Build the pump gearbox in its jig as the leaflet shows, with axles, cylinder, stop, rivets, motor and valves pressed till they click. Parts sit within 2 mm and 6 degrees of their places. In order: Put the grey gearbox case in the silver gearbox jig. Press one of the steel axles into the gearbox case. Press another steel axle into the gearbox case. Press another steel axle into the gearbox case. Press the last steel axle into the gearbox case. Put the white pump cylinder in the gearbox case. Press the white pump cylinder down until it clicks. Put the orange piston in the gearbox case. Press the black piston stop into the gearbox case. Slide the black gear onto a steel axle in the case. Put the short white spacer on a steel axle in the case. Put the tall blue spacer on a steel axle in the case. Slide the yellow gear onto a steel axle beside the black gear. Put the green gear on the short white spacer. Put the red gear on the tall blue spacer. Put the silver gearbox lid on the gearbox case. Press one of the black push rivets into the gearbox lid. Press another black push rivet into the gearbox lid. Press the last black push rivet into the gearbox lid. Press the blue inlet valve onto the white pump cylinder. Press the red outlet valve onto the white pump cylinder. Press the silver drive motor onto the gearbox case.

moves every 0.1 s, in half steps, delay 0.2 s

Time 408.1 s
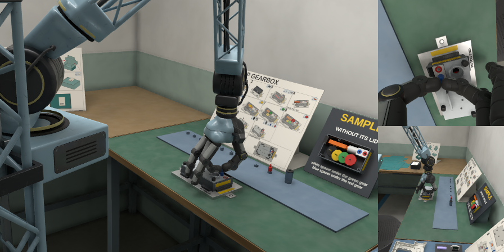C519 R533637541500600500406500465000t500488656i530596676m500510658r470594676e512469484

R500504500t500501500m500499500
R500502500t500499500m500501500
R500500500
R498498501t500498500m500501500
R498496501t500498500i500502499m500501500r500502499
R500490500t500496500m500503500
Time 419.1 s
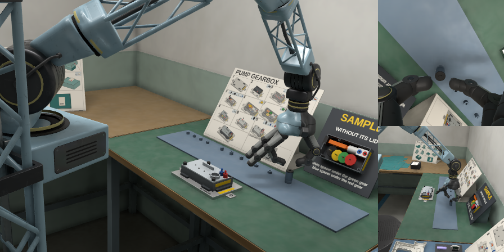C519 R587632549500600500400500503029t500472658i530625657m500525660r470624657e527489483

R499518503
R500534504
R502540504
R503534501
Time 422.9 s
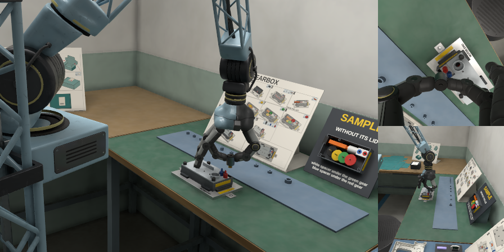C519 R536626536500600501400500506017t500478657i530595676m500519659r470595676e504461480

R477514494498502501500
hold
R500500500
hold
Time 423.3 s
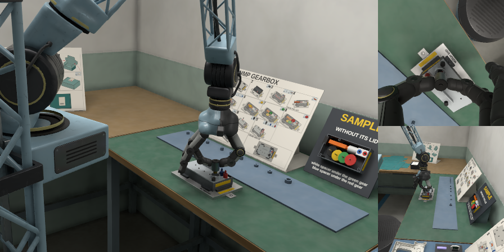C519 R528629534500600500400500507017t500478657i530595676m500519659r470595676e501459484

hold
hold
hold
R502502499503500501500
R502504499504500503500
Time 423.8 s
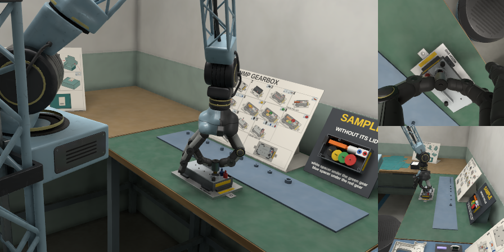C519 R528629534500600500400500507017t500478657i530595676m500519659r470595676e501459484

R502504499504500503500
R502504499
R500506500
hold
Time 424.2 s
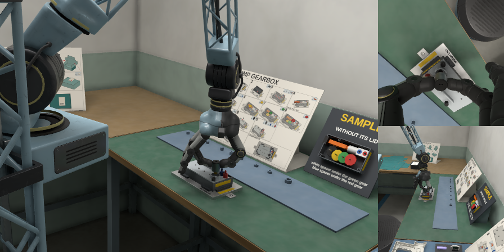C519 R528630534499600502400499507017t500478657i530595676m500519659r470595676e503460482

R500504500
R499504498
R498504501
R498504501
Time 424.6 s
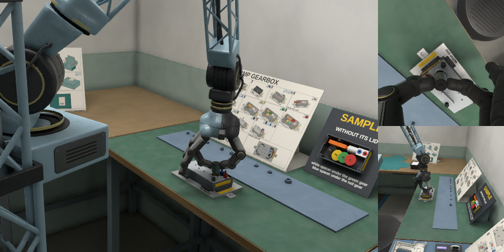C519 R528631534499600502400499507017t500478657i530595676m500519659r470595676e503461482

R500504500
R500504500
R500504500
R500504500
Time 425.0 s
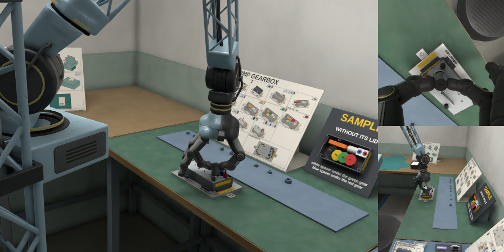C519 R528632534499600502400499506017t500478657i530595676m500519659r470595676e504461483

R500504500
R500504500
R500508500
R500510500
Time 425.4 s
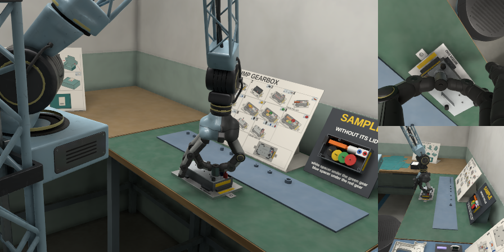C519 R528633534499600502400499506017t500478657i530595676m500519659r470595676e504462483

hold
hold
hold
R500504500
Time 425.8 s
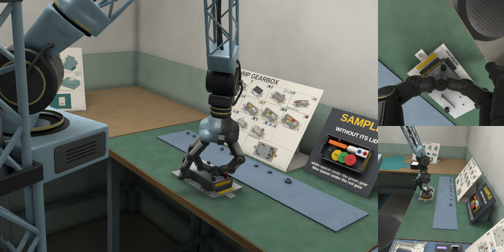C519 R528635534499600502400499507017t500478657i530595676m500519659r470595676e505463484

R500510500
R500512500
R500514500
R500514500
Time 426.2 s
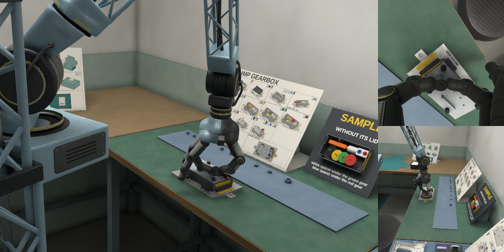C519 R528635534499600502400499507017t500478656i530595676m500519659r470595676e506463485

hold
hold
hold
R499508498t500507497m500488495
R499504498t500500501m500499500
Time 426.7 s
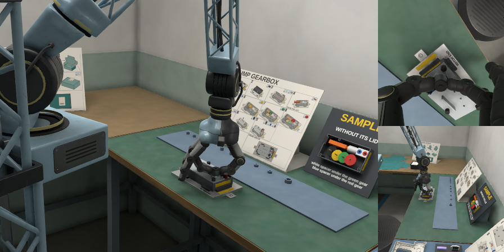C519 R528636534499600502400499507017t500478656i530595676m500519658r470595676e506463485

R499502498t500499500m500500501
R499498498m500500501
Rt500499500m500500499
R498496501m500500499
R498488501t500495500i500502499m500504499r500502499
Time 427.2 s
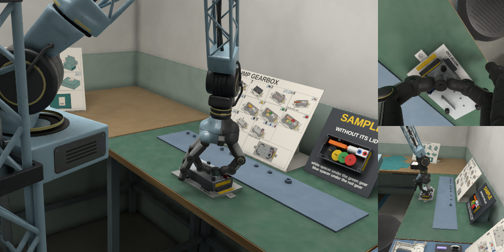C519 R528635534499600502400499507021t500476657i530595676m500521660r470595676e506463485

R500480500t500490500i500514492m500510500r500515492
R500476500t500486502i500520489m500513501r500517491
R502470499t500492501i500518489m500509501r500516490
R500452496i500513491r500515489
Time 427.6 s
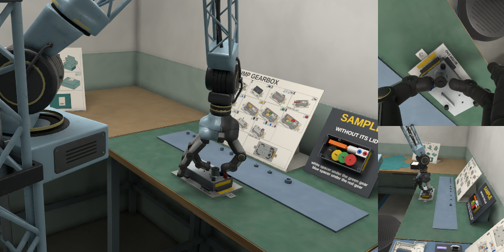C519 R528632534499600502400499506033t500470657i530602672m500527659r470603672e504462483

R499434485i500511492r500513490
R497426459r500509493
R496432437i500505496r500505496
R496450433i500502498
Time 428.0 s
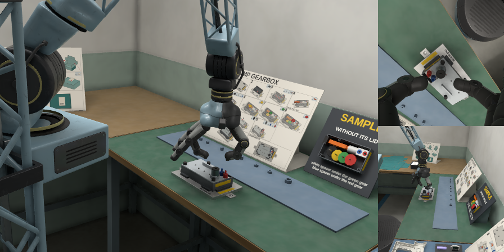C519 R528621532499600502400499506045t500464657i530621660m500533660r470621660e498456477

R498470447
R499488471r500501499
R500496491
hold
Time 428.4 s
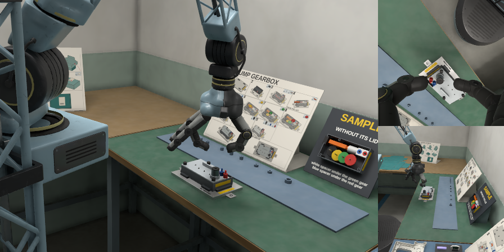C519 R527611519499600502400499506045t500464658i530624657m500533660r470624657e488448465

hold
hold
hold
hold
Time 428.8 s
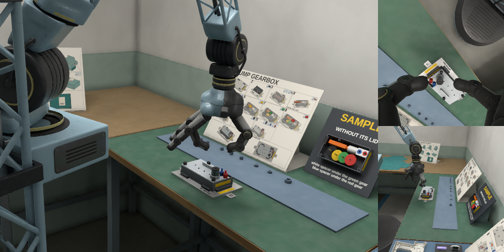C519 R527611519499600502400499506045t500464658i530625657m500533660r470624657e487447464

hold
hold
hold
hold
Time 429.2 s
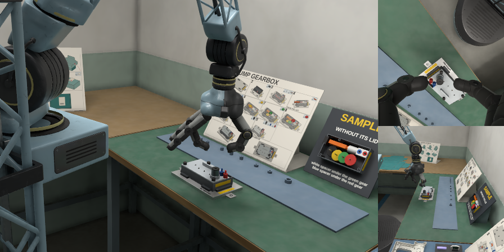C519 R527611519499600502400499506045t500464658i530625657m500533660r470624657e487447464

hold
hold
hold
hold
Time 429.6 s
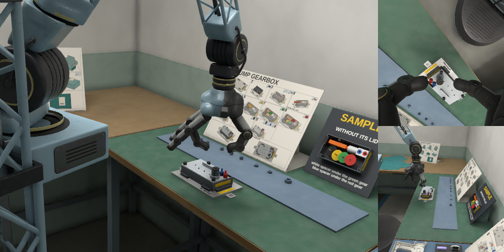C519 R527611519499600502400499506045t500464658i530625657m500533660r470624657e487447464

done
